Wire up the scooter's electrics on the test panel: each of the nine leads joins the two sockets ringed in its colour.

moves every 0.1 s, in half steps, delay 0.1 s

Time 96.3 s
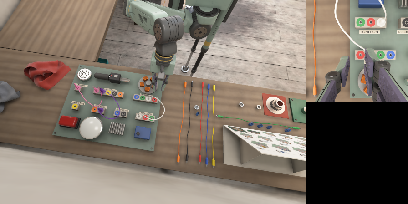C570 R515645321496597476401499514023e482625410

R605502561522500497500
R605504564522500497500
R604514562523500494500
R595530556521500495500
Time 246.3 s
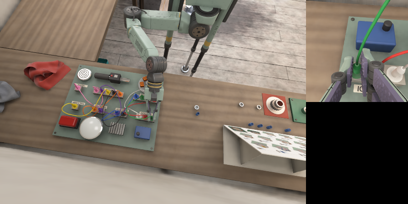C570 R506679296494569428400499508011e477654423

R501522497504534499500
R501522497503508498500
R499518498505484497500
R499508498505480497500e500500517
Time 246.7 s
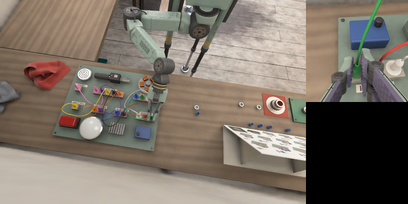C570 R506679296484569429402498521010e477651418

R500498500
R500496500503498501500
hold
hold
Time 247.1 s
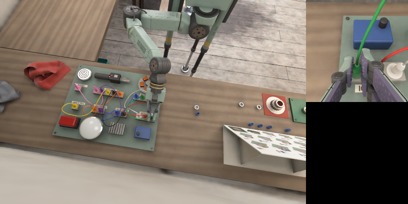C570 R506679295489570430401499514010e477650420

R500498500500500500510
R500500500500500500508
hold
R501500504
R503484518
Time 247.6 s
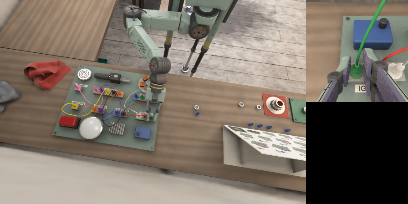C570 R506679295489570430401499514019e477650420

R505464535
R506440544506500498500
R505422543516500499500
R501406526531500496500
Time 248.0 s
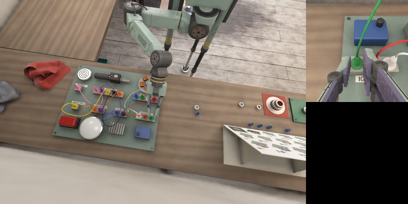C570 R507672301489571431401499515019e478646425

R501392512544500494510
R505386518548500491500
R511384536544500494519
R513402564531500496500
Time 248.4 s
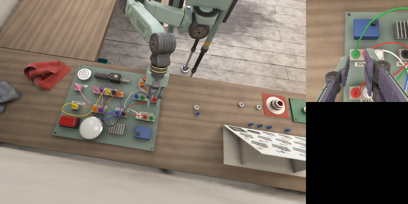C570 R507651306492587452401499515027e482626416

R512420581519498496514
R510432588515500497500e506482530
R509442579511500498516e498500518
R508458560509500499500e497502514
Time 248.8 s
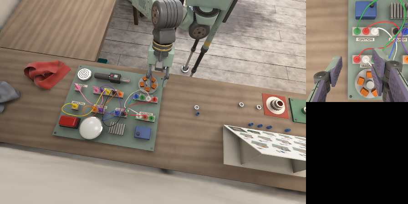C570 R510633321495594467401500514049e486616418

R504472544e502496513
R502484523
hold
hold
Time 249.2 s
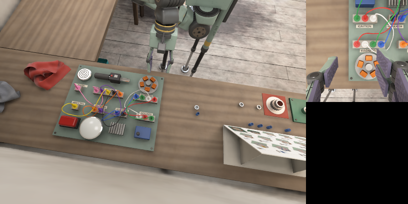C570 R511626331496595470401500514059e486616421

hold
hold
hold
hold
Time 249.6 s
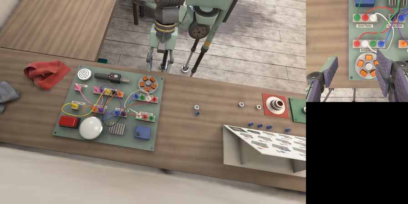C570 R511626331496595470401500514059e486615421

hold
hold
hold
hold
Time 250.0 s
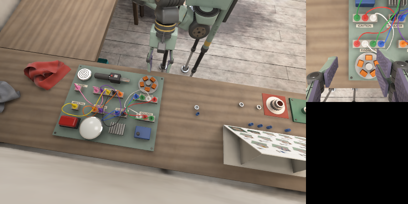C570 R511626331496595470401500514059e486615421

hold
hold
hold
hold
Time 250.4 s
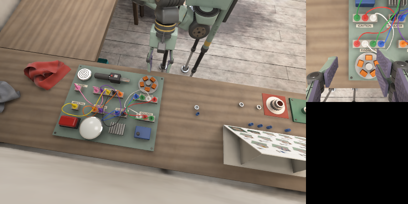C570 R511626331496595470401500514059e486615421

done
